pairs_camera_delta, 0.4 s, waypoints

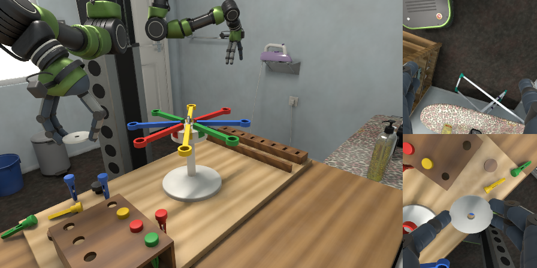R -256 2 531, 2 92 40, -100 1 3, 47, tips 0 -32 145, 12 32 146, -12 33 147. L 174 -382 1312, 3 91 40, 51 -36 78, 126, tips 0 75 145, 12 -74 147, -12 -74 147. Base. Camera 449, -3 -91 -41

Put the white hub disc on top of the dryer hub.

R: position x=+146 y=-56 z=+75 rotation rx=-0.1 ry=-0.3 rz=-0.7 grip=-15 thumb thumb_x=+0 thumb_y=+10 thumb_z=-2 index index_x=+0 index_y=-9 index_z=-1 middle middle_x=+0 middle_y=-10 middle_z=-2 | L: position x=+0 y=+0 z=+1 rotation rx=-0.1 ry=+0.0 rz=+0.0 | base forward=+0 left=+0 turn_left=+0.0
